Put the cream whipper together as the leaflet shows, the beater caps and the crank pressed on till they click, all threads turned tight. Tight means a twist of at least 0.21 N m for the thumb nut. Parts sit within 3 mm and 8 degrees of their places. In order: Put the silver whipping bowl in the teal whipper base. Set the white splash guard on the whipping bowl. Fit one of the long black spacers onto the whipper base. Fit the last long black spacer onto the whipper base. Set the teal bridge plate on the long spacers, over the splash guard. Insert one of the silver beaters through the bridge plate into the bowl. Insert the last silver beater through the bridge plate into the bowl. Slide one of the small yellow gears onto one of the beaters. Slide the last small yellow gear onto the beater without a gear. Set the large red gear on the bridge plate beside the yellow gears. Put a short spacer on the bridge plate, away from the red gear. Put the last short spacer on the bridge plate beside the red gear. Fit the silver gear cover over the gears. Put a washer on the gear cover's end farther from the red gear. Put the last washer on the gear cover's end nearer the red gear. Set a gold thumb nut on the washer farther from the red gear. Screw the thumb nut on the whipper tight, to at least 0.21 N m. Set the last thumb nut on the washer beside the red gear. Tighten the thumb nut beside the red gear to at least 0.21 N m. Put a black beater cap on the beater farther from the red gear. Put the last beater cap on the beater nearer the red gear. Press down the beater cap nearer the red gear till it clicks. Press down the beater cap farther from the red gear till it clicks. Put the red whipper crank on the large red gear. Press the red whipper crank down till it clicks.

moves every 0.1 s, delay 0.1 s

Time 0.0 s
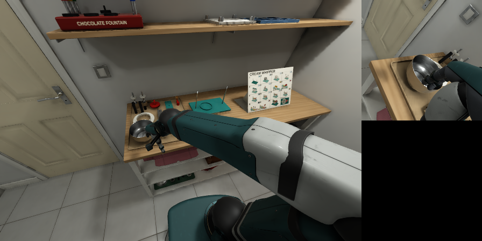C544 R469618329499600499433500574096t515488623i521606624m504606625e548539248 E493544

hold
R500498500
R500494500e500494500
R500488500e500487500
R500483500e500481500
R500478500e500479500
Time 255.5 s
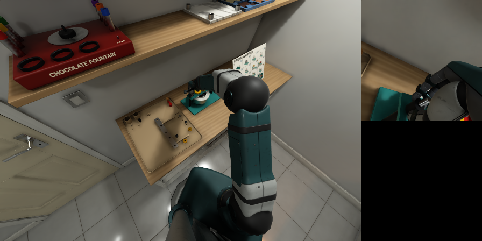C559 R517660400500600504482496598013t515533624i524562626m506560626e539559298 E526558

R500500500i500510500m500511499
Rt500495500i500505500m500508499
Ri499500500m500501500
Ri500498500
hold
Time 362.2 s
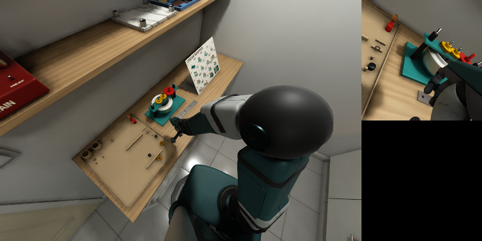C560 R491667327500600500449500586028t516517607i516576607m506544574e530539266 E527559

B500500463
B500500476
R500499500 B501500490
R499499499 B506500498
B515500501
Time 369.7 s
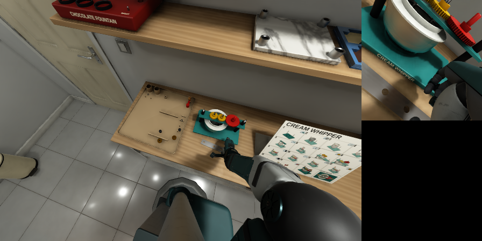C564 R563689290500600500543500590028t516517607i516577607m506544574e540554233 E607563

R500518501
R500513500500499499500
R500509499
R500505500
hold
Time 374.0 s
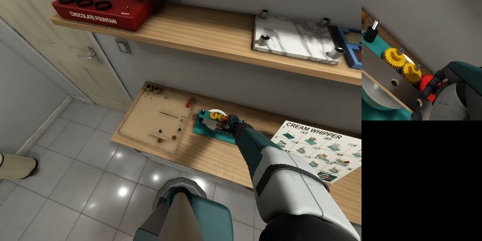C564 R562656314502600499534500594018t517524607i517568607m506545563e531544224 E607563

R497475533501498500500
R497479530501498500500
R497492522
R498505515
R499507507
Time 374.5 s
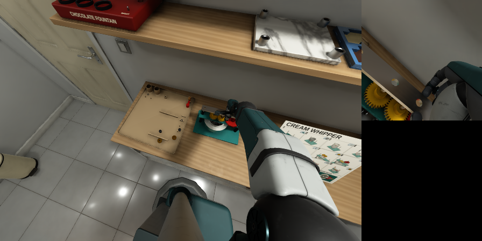C564 R561648329501600499530500595018t517524607i517568607m506545563e531547229 E607563

hold
hold
R500499500500500500500
hold
hold
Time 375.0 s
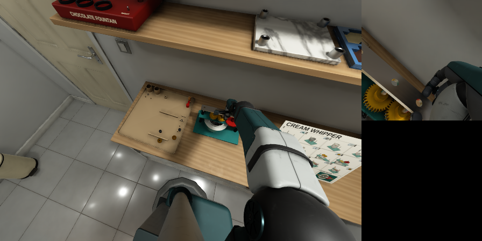C564 R561649330501600500530500595018t517524607i517568607m506545563e531549231 E607563

hold
R500498500498500501500
R501498500496500501500
R501501500
R500503500
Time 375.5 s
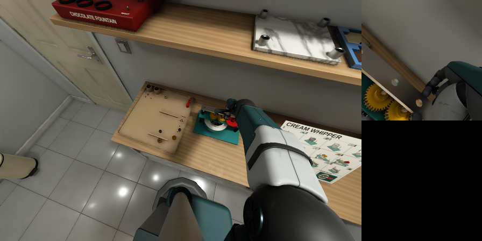C564 R561649330500600496530504595018t517524607i517568607m506545563e531550231 E607563

R500505500
R500505500
R500505500
R500505499
R500504499
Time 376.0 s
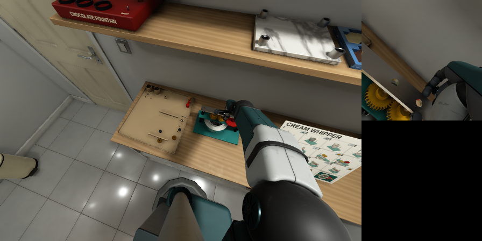C564 R561652330500600496530504595018t517524607i517568607m506545563e532551233 E607563

R500504500
R500505500
R499505500
R500505500
R500505500
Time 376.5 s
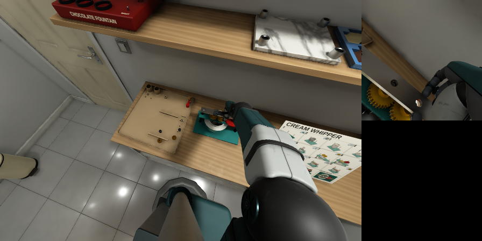C564 R561654330500600496530504595018t517524607i517568607m506545563e532552234 E607563

R500504500
R500504500
R500499500
hold
hold
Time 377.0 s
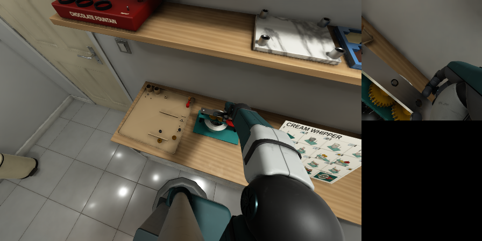C564 R561656330500600496530504595018t517524608i517568607m506545563e532553234 E607563

Rt502518492i503484493
hold
hold
hold
R500500500
R500501500499500500500
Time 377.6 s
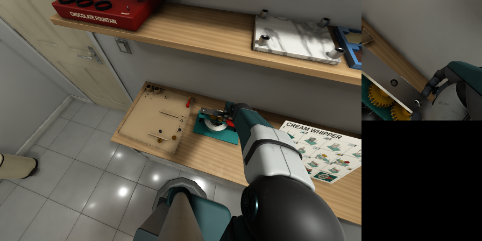C564 R561655330500600496530504595018t517524608i518568608m506545563e532552234 E607563

R500501501499499500500
R499501501
R499501500
hold
R499501499
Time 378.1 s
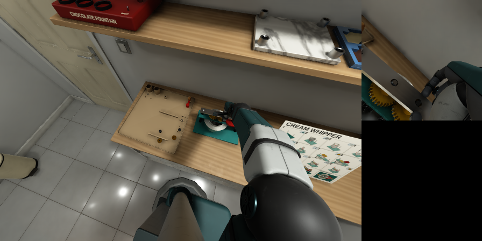C564 R561656330500600495530504595018t517524608i518568608m506545563e532553235 E607563

hold
R500501499
R501501499
hold
R501499500
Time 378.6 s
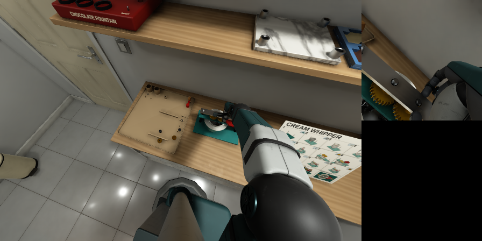C564 R561657330500600495530505595018t518524608i518568608m506545563e532553235 E607563

R501500500500501500500
R501500501
R501501501500500500500
R500501502
hold
R499500501
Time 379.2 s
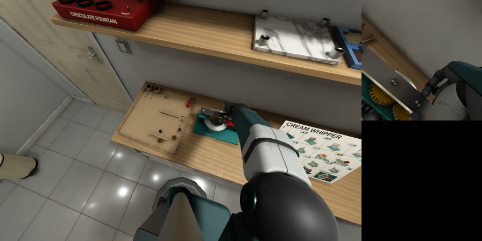C564 R561658331500600495530505595018t518523608i518567608m506545563e533554236 E607563

hold
hold
R500500500
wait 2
R500502500
R501504500
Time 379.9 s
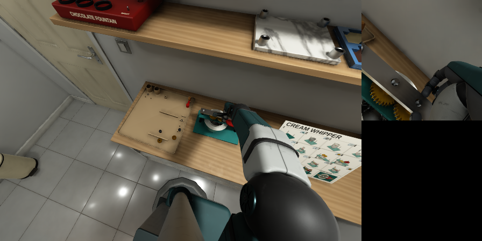C564 R561658330500600495530504595018t518524608i518567608m506545563e533554235 E607563

hold
R500501500501500500500
hold
R501500500500500500500
Rt501514495i502488494
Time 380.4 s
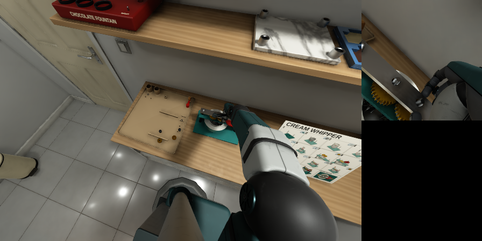C564 R561659330500600496530504595018t518524608i518567608m506545563e533554236 E607563

Rt500505498i500496498
Rt500499500i500501500
R500500500t500496500i500503500
Rt499494500i499505500
Rt497490501i499511499m500499505
Rt498495500i498508500m500498507
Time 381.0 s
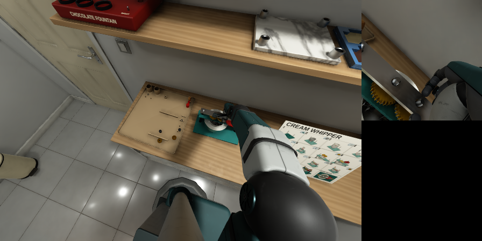C564 R561659330500600496530504595023t517520608i518570608m506545563e533554236 E607563

Ri499505500m500499509
Rt501501499m500500506
Rm500501504
Rt500501499
hold
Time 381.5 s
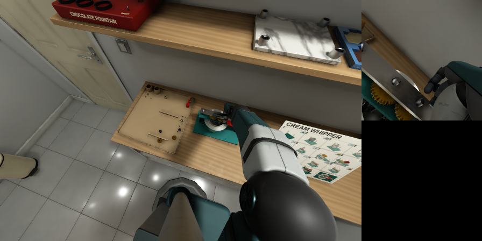C564 R561659330500600496530504595031t516515607i516578608m506544573e533554236 E607563

Rm500500501
R500497500t501504500i501495500
R501484498t501512500i501489500
R504472494500501500500i501488500
R515475480500504500500t500503499i500497499m500500499
R526487466500507500500i500497499m500500501
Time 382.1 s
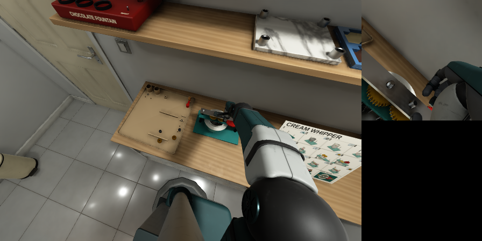C564 R562653329500600496531504595017t517525607i517569608m506544574e532551233 E607563

R531495459500508500500t500499500i500497499m499500500
R532498457500509500500t501503498i502490497m500500498
R533499457499509500500t501504500i500499501m501500500
R534499457499509500500t500503499i500498500m501500500
R534499456499510500500t500502501i499504502m500500501
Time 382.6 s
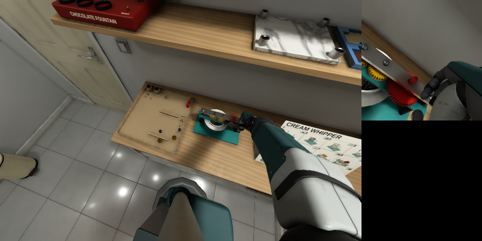C564 R577649309500600496544503590011t517527605i518562606m506544573e535543220 E607563

R535499456500510500500
R535499456500511500500
R535499456499511500500
R534499456499511500500
R533499458499510500500
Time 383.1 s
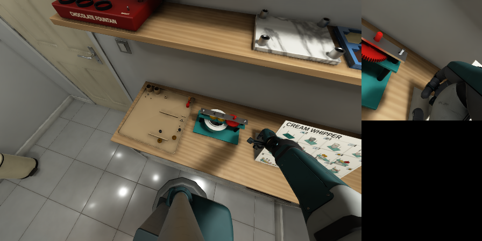C564 R594649287499600496561504579011t517529606i517566608m506543574e538539210 E607563

R530500461500510500500
R526502466500508499500
R519509476500506499500
R513515485499504500500
R507512492
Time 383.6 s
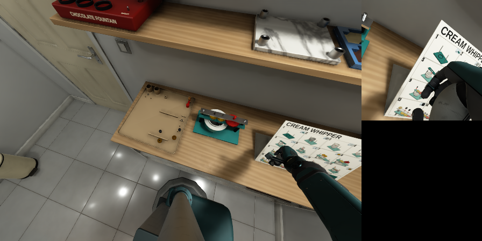C564 R608650269498600497573503568011t517529606i517566608m506543574e541538204 E607563

hold
hold
hold
B499500500
B493500500
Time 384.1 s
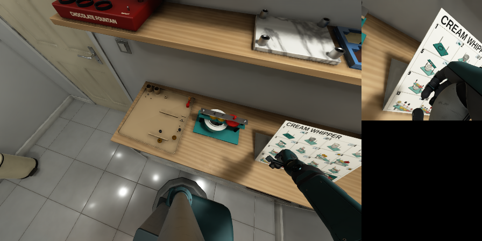C564 R609653267498600496574504567011t517529606i517566608m506543574e543539205 E607563

B480500500
B466500500
B454500501
B445500501
B440500500
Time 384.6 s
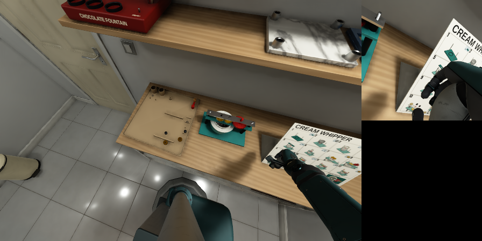C564 R609653267498600496574504567011t517529606i517566608m506543574e543539205 E607563

B439500500
B442500501
B448500501
B457500500
B470500500
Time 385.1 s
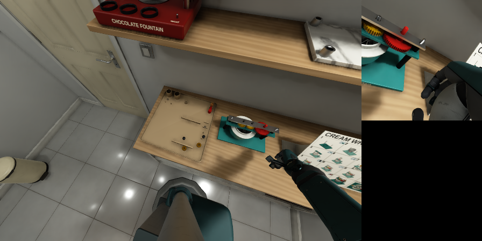C564 R609653267498600496574504567011t517529606i517566608m506543574e544539204 E607563

B484500500
B496500503
B501500509
B501500519
B500500529
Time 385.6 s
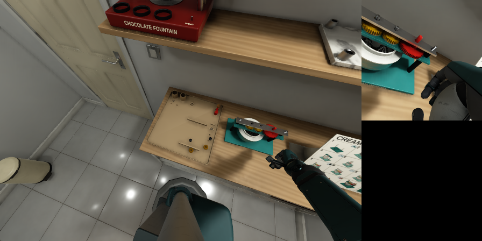C564 R609653267498600496574504567011t517529606i517566608m506543574e543539205 E607563

B500500539
R500500500 B500500547
B500500554
R499500501 B500500561
B500500567
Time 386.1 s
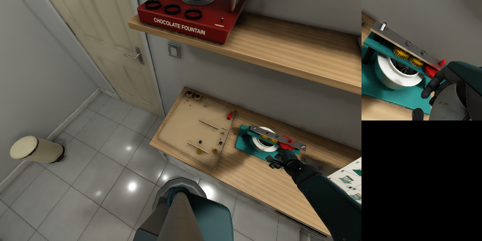C564 R609653267498600496574504567011t517529606i517566608m506543574e543539205 E607563

B500500572
B500500576
B500500580
R499499500 B500500582
B500500582
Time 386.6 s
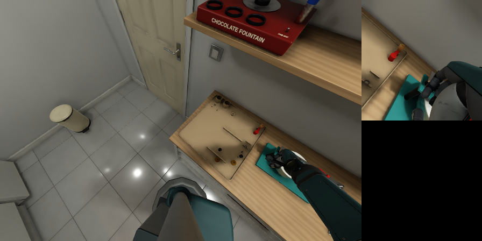C564 R609653267498600496574504567011t517529606i517566608m506543574e543539205 E607563

B500500582
B500500580
B500500578
B500500575
B500500570
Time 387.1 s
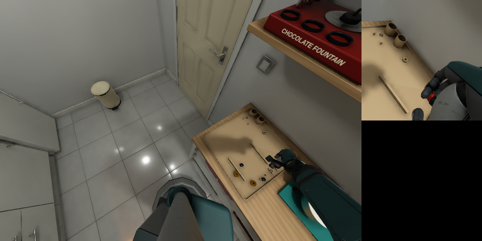C564 R609653267498600496574504567011t517529606i517566608m506543574e543539205 E607563

B500500563
R500500500 B500500556
B500500549
R500500500 B500500541
B500500531
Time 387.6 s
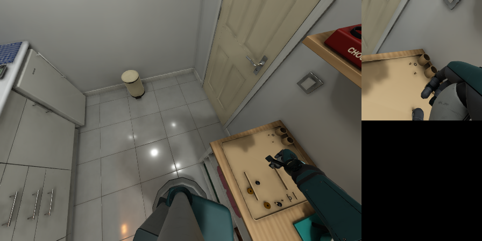C564 R609653267498600496574504567011t517529606i517566608m506543574e543539205 E607563

R500500499 B500500522
B500500513
R501500499
hold
hold
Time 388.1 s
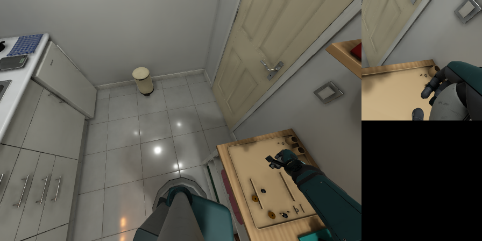C564 R609653267498600496574504567011t517529606i517566608m506543574e543539205 E607563

hold
E499500
E490500
E470499
E442497
E411495
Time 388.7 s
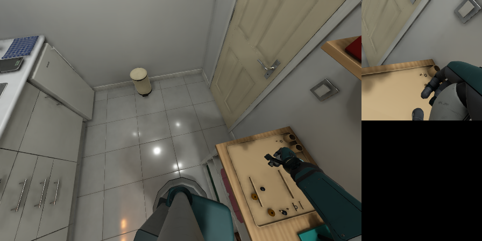C564 R608653271498600496571504570011t517529606i517566608m506543574e544539207 E605563

E384494
E361493
E345492
E336491
E335491
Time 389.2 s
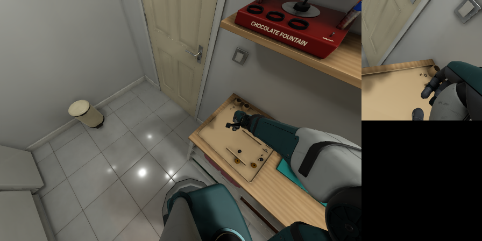C562 R564654326501600496518504598011t517529606i517566608m506543574e549539237 E570561

E342492
E355492
E376493
E403495
E435497
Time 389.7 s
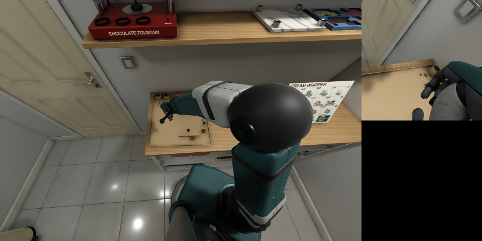C559 R471655343504600498440504580011t517529606i517566608m506543574e526540271 E523559

hold
hold
hold
hold
hold
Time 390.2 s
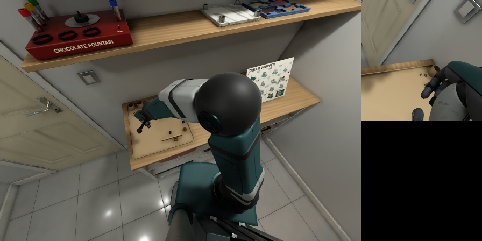C559 R445655333504600499423504564011t517529606i517566608m506543574e516541276 E510558

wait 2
R510506509500503500500
R521512519500506500500
R529516526500509501500
R533518529501510501500
R535519531501510501500
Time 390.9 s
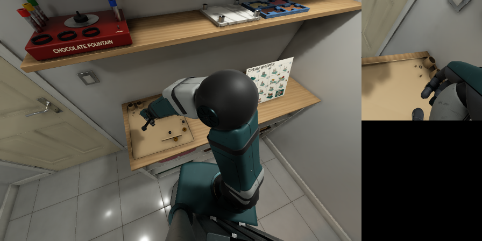C559 R453659340504600498429504570011t517529606i517566608m506543574e516542280 E510558

R536519532501511501500
R537519532500511501500
R537519532501511500500
R537519533501510500500
R537519532501510500500
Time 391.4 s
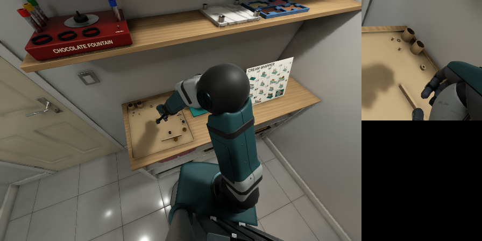C559 R471670356502600499444502583011t517529606i517566608m506543574e519546291 E510558

R536519531501510501500
R534518530501509501500
R531516527501508500500
R528514524501507500500
R524511520501506500500
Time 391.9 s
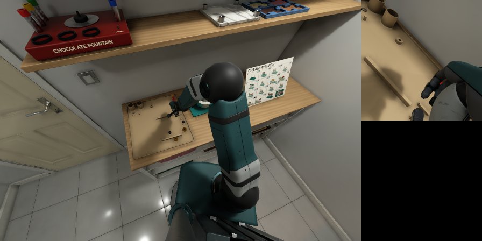C559 R488680372501600499459501591011t517529606i517566608m506543574e522553303 E510558

R519509515501505500500
R511505509
hold
R502500501
hold
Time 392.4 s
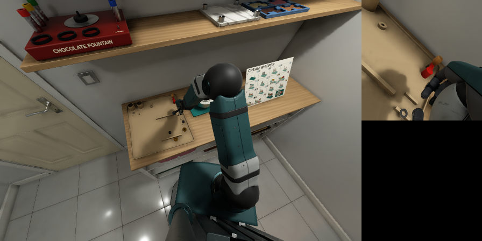C559 R495684378500600500466500594011t517529606i517566608m506543574e525557308 E510558

hold
hold
R500509500
R500518501
R500522501
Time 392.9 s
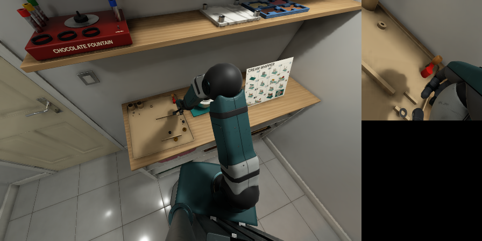C559 R495685379500600500466500594011t517529606i517566608m506543574e525558309 E510558

R500519501500501501500
R500515500
R500511500500500500500
R500506500
hold
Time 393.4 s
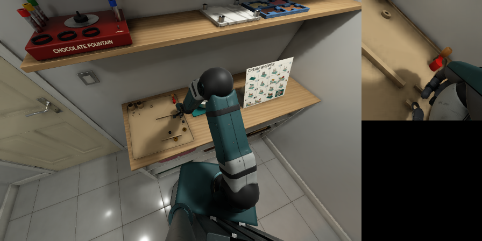C559 R495694379500600500466500594011t517529606i517566608m506543574e523564314 E510558

hold
hold
R500501500
R500502500
R500503500
R500503500
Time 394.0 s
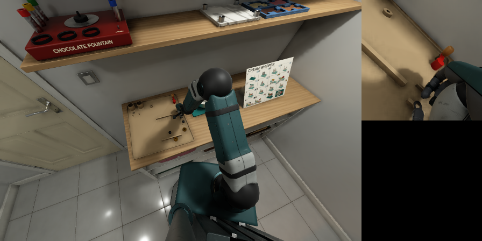C559 R495695379500600500466500594011t517529606i517566608m506543574e523565314 E510558

R500504500
R500506500t501499500
R500499500
R501498499
hold
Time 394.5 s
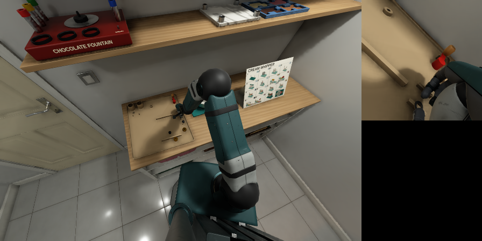C559 R495696379500600499466501594010t517529606i517566608m506543574e522565314 E510558

hold
hold
hold
Rt500504501i501495500
hold
Rt500504500i501495500
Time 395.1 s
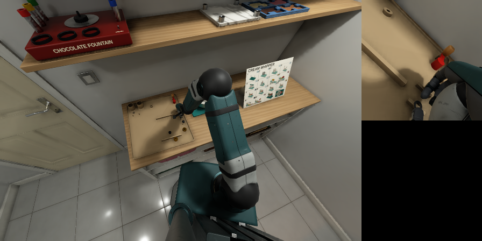C559 R495695379500600500466500594008t518530607i518564608m506543574e523565314 E510558

R500500500i501495500
Rt500502500i500495500
Rt500501500i500495500
Rt500499499i500499499
R500501500t500502497i501497497m500500498
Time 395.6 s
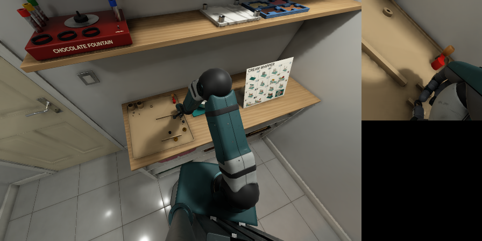C559 R495695379500600500466500594003t518533607i518558609m506543574e523565314 E510558

R500502500t500504497i501496497m500500497
R500502500t501506498i501494498m500500497
R500503500t500505498m500500497
Ri501493497m500500497
Ri501494497m500500497
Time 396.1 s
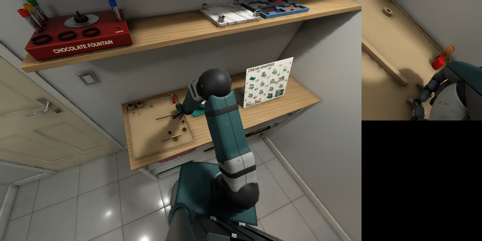C559 R495696379500600500466500594003t518533606i519558608m506544570e522565315 E510558

Rm500500497
hold
R501502500m500500497
hold
hold
R500489500m500501498
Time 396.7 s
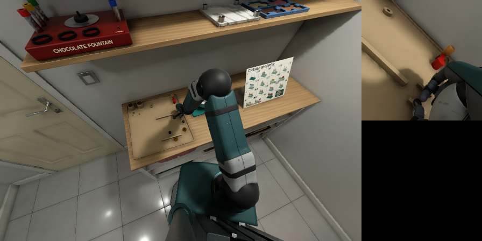C559 R495696379500600500466500594003t518533606i519558608m506544565e522565315 E510558

R501476500
R505463502500501500500
R509455505500502500500
R515451510500504500500
R522453514499505500500
